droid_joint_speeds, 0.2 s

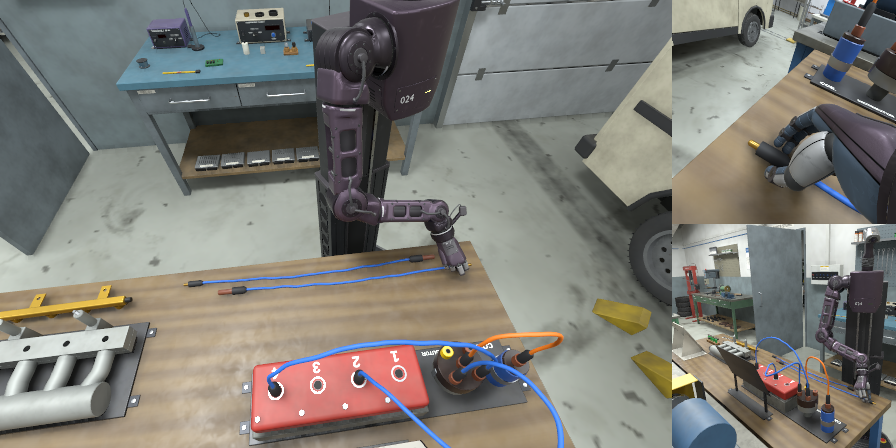R joints 16 14 -75 85 -23 -61 114, 371 61 18, 12 38 -92, 94 -35 -2, 23, tips 13 21 105, 20 57 105, 5 57 105, -8 34 55, -18 33 50. Torso joints 897. Base. Camera 588 -510 803, -54 34 -77, 53 85 -1

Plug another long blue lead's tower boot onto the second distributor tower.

[0.00, -0.08, 0.01, -0.17, -0.04, 0.09, 0.04, 0.81, 0.000, 0.016, 0.000, 0.000, -0.017, 0.000, 0.000, -0.017, 0.000, 0.000, 0.000, 0.000, 0.000, 0.000, 0.000, 0.000, 0.000, 0.000, 0.00]
